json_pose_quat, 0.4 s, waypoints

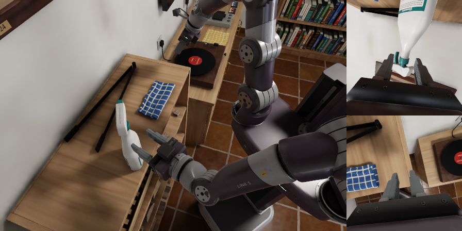R 106 -605 423, 25 -34 -91, -82 -58 -1, 28. L 476 -224 502, 31 -94 -18, 95 31 -2, 50. Camera 553 68 1032, -30 -50 -82, -85 53 -1
{"right": {"position": [0.106, -0.605, 0.423], "rotation": [0.096, 0.868, -0.448, 0.193], "gripper": 0.028}, "left": {"position": [0.476, -0.224, 0.502], "rotation": [0.515, 0.444, 0.626, -0.381], "gripper": 0.050}}

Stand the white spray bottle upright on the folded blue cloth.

{"left": {"position": [0.485, -0.222, 0.506], "rotation": [0.522, 0.447, 0.610, -0.394]}}
